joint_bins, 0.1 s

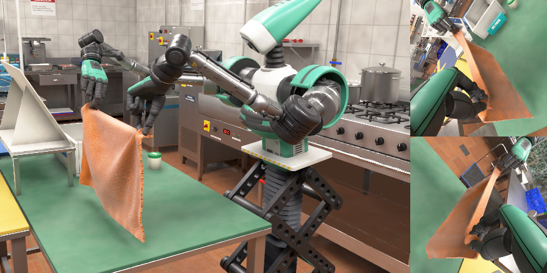R joints 96 37 -58 63 103 -89 -67, 617 -185 306, 25 0 -97, -1 100 0, 1, tips 15 35 125, 24 50 125, 7 51 125, -10 43 56, -22 42 51. L joints 90 34 -48 67 94 -92 -62, 611 174 305, 25 1 -97, -1 100 1, 0, tips 14 -38 125, 25 -50 126, 6 -52 125, -10 -43 56, -22 -42 51. Torso joints 235. Base. Camera 1044 1118 548, -53 -82 -24, -84 54 3

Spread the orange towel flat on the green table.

118 139 130 149 131 132 136 0 128 128 128 128 128 128 128 128 128 128 128 128 128 128 128 116 138 131 147 131 131 136 0 128 128 128 128 128 128 128 128 128 128 128 128 128 128 128 128 128 128 128
